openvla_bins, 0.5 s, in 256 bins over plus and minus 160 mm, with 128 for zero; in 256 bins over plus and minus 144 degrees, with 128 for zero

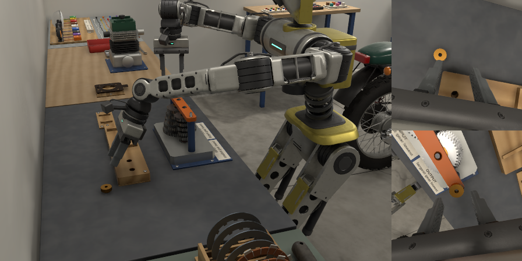R -77 -187 1440, 1 91 42, -100 2 -1, 48. L -225 72 1195, -46 85 24, -28 -40 87, 48. Base. Camera 648, -1 -91 -42

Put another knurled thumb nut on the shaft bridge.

128 128 128 128 128 128 110 115 154 105 128 128 128 112 128 128 128
